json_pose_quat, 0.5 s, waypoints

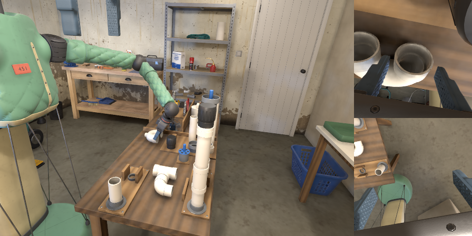R 758 -463 659, 0 0 -100, 0 -100 0, 110. L 642 342 55, -43 4 -90, -9 -100 0, 66. Base. Camera 946 -785 655, -15 91 -38, 98 18 5
{"right": {"position": [0.758, -0.463, 0.659], "rotation": [0.001, -1.000, 0.000, 0.001], "gripper": 0.110}, "left": {"position": [0.642, 0.342, 0.055], "rotation": [0.012, -0.975, 0.045, 0.219], "gripper": 0.066}, "base": [0.000, 0.000, 0.000]}

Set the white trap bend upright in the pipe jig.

{"right": {"position": [0.758, -0.464, 0.659]}, "left": {"position": [0.627, 0.344, 0.023], "rotation": [0.009, -0.976, 0.044, 0.214]}}
